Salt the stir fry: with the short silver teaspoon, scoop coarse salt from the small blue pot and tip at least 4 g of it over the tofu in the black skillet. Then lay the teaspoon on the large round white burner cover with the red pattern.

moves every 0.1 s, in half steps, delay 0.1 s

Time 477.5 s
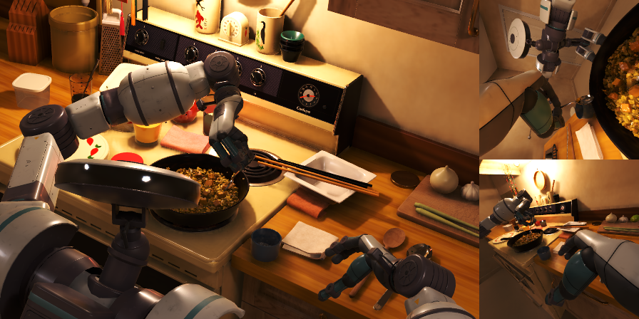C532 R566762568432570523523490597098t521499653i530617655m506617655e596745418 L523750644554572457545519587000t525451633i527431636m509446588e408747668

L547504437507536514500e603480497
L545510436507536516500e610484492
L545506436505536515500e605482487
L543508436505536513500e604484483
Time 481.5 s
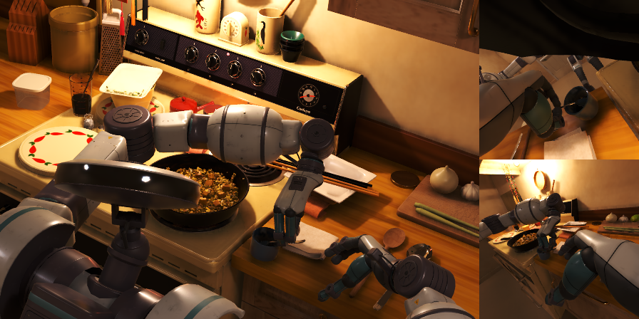C532 R566762569432570523523490597098t521499653i530617655m506617655e596745418 L548779615500598478537520591000t525451633i527431636m509446588e454739660

L510498494517498524500e546464478
L512488494512498519500
L511476496509498514500
L509478496508500512500
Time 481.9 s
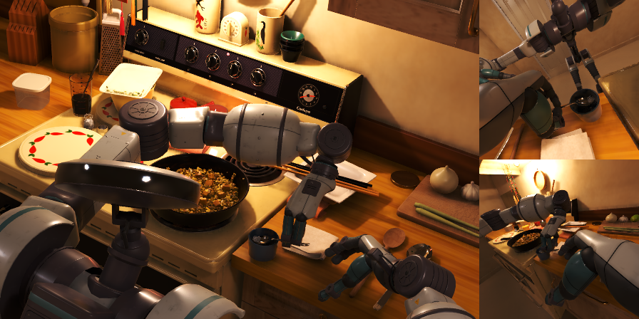C532 R566762569432570523523490597098t521499653i530617655m506617655e596745418 L550777615485598487533517593000t525451633i527431636m509446588e462733656

L507482497506500510500
L502490498
hold
hold
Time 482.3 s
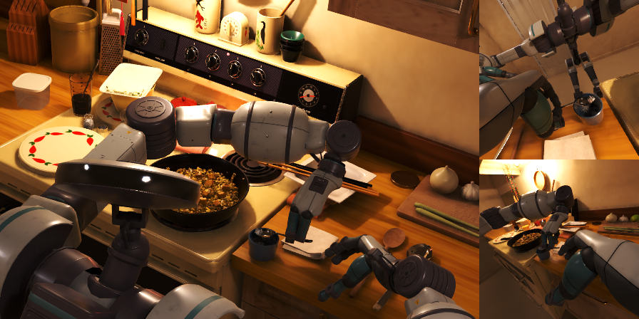C532 R566762568432570523523490597098t521499653i530617655m506617655e596745418 L550775614481598490533516593000t525451633i527431636m509446588e465731654

hold
hold
hold
hold
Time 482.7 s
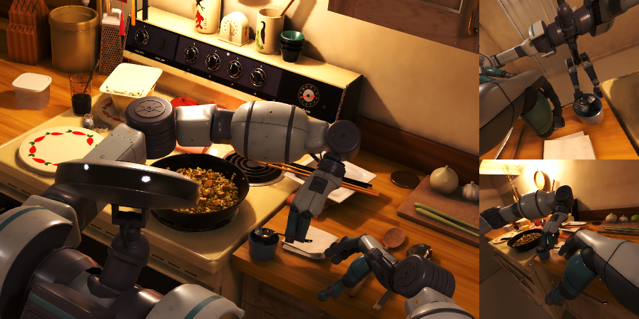C532 R566762568432570523523490597098t521499653i530617655m506617655e596745418 L550775614481598490533516593000t525451633i527431636m509446588e465731654

L500500500
hold
hold
hold
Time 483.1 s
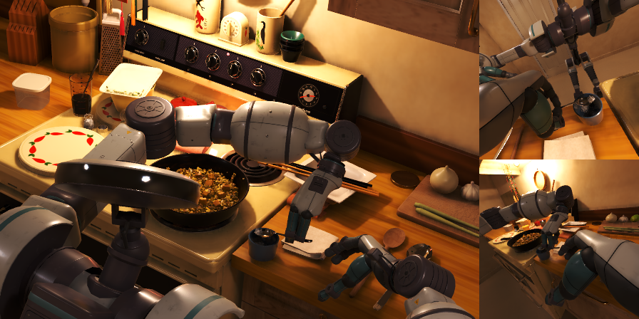C532 R566762569432570523523490597098t521499653i530617655m506617655e596745418 L550775614481598490533516593000t525451633i527431636m509446588e465731654

hold
L497496505500498500500
L491490514500492500500
L481482529500484500500e466490515
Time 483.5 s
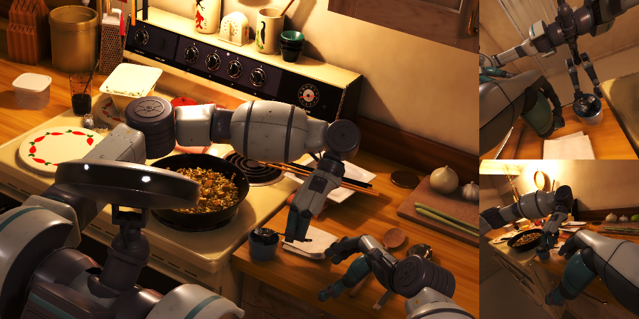C532 R566762568432570523523490597098t521499653i530617655m506617655e596745418 L549774616482598490530516594000t525451633i527431636m509446588e463731655

L474476541500478500500e450486520
L463472553500474500500e435486524
L456472560498472500500e420490527
L446474568498472498500e412490527
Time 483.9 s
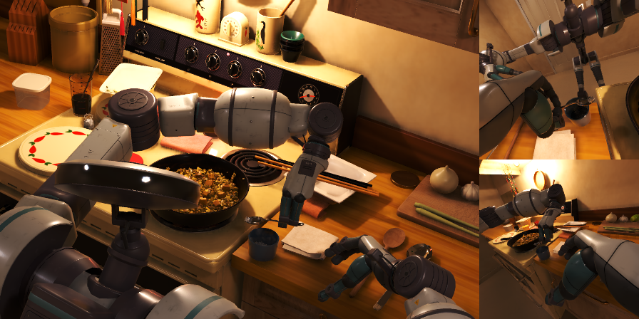C532 R566762568432570523523490597098t521499653i530617655m506617655e596745418 L543768626484598486513516598000t525451633i527431636m509446588e451728660

L438482574499474496500e406492526
L431484577499474494500e398500524
L429490578499474494500e397502522
L429488578499476494500e398500516
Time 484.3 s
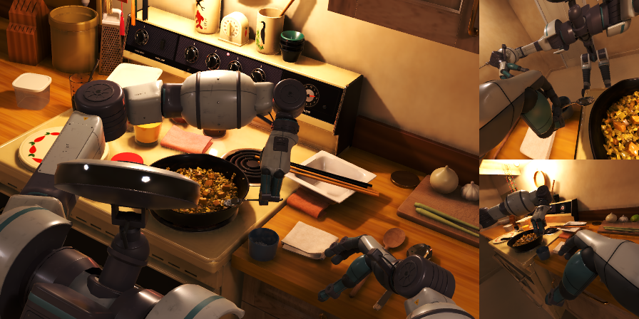C532 R566762568432570523523490597098t521499653i530617655m506617655e596745418 L529765641491598483495516599000t525451633i527431636m509446588e430727665

L431488577499476494500e401504511
L435490569501474488500e400510508
L439492562502474484500e397512503
L445490555503474478500e396516497
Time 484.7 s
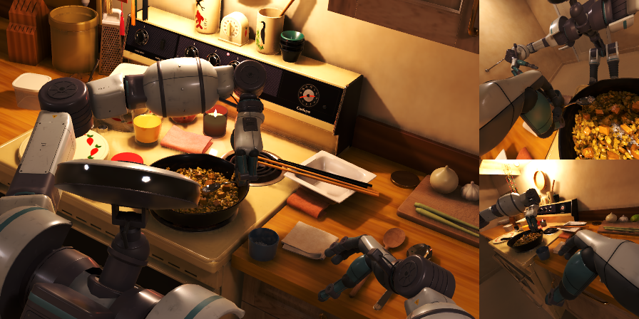C532 R566762569432570523523490597098t521499653i530617655m506617655e596745418 L516763656502598483478517596000t525451633i527431636m509446588e408729666

L450490548504474474500e391516492
L453492543502476472500e396520489
L455490537503480470500e403520486
Re500498500 L458492530505486468500
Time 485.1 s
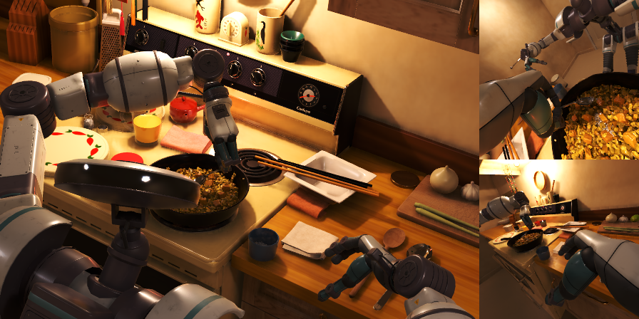C532 R566762568432570523523490597098t521499653i530617655m506617655e596745418 L507761665524596487466521591000t525451633i528431636m509446588e387733664

Re500492500 L463490520509492467500e414528481
L467488511512498466500e421528478
L468496505512502466500
L472490504512504464500
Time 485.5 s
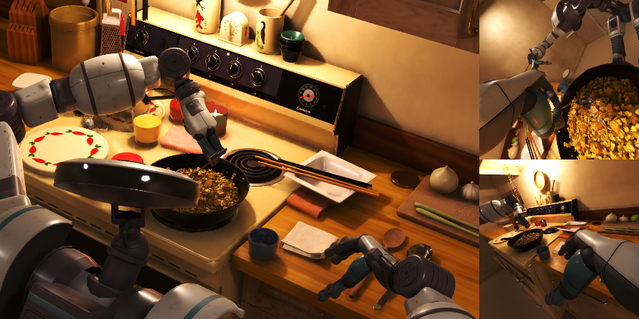C532 R566762568432570523523490597098t521499653i530617655m506617655e596744418 L501759669544589494467522592000t525451633i528431636m509446588e374737661

L473492502512504464500
L471492500512504464500
L472492498514502464500
L474492496514502464500
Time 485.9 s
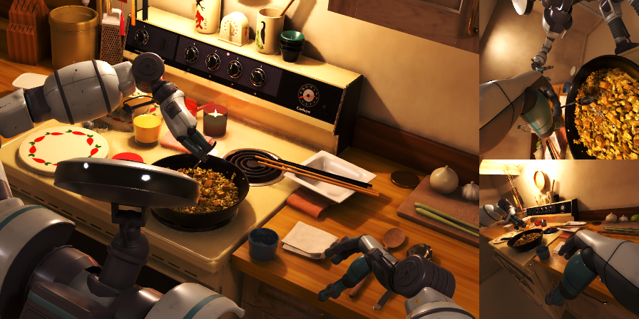C532 R566762569432570523523490597098t521499653i530617655m506617655e596744418 L497757669566575501475521595000t525451633i528431636m509446588e360743656

L477492493514502464500
L479492491514500466500e446516467
L481494492512500472500e450508468
L485494493511500480500e468510478
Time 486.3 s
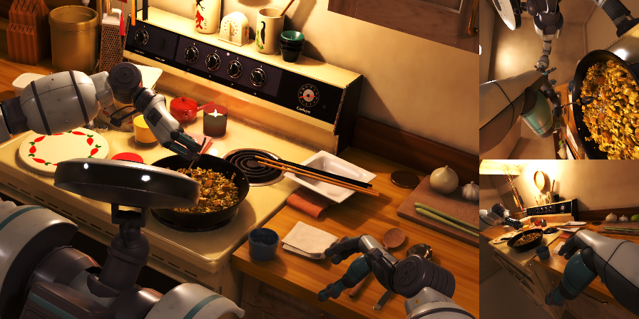C532 R566762569432570523523490597098t521499653i530617655m506617655e596744418 L493754668582556508479516596000t525451633i528431636m509446588e347748649

L493496496507502487500e482506488
hold
L500500500500500498500
hold
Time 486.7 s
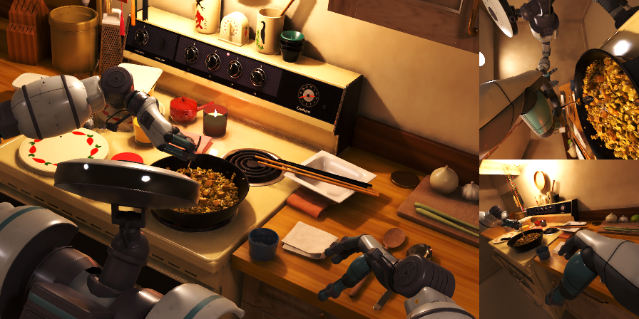C532 R566762569432570523523490597098t521499653i530617655m506617655e596744418 L491753668587549510481514597000t525451633i528431636m509446588e343749646

hold
hold
L514496493495496503500
L533490483492492506500
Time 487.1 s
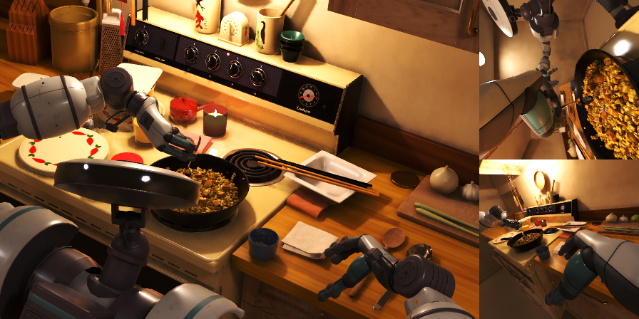C532 R566762569432570523523490597098t521499653i530617655m506617655e596744418 L491753667586549510480514597000t525451633i528431636m509446588e342749646

L555484467487484513500
L571480457483478519500
L578480454481474520500e549462529
L574484455482472518500e544456524
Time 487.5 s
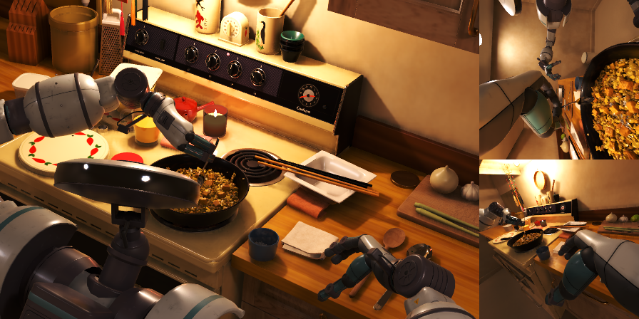C532 R566762569432570523523490597098t521499653i530617655m506617655e596744418 L503750660579559515467521592000t525451633i528431636m509446588e349747650

L562492461482468514500e533456516
L553500463483466511500e526458512
L547508463483464511500e521454507
L547508465483464511500e525444506
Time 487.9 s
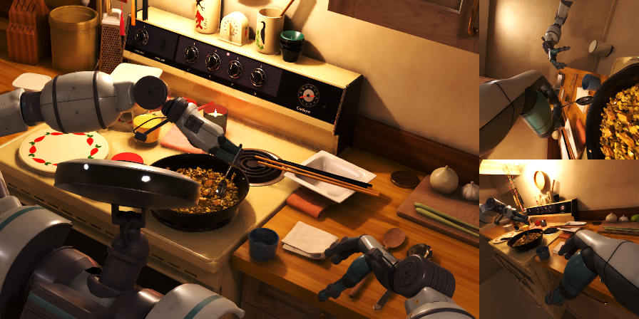C532 R566762568432570523523490597098t521499653i530617655m506617655e596744418 L517751652566572524442528576000t525451633i528431636m509446588e358735655

L549506466486464509500e534428504
L547512465486466509500e541420501
L546512461488468508500e545418500
L544516459490472506500e552436504
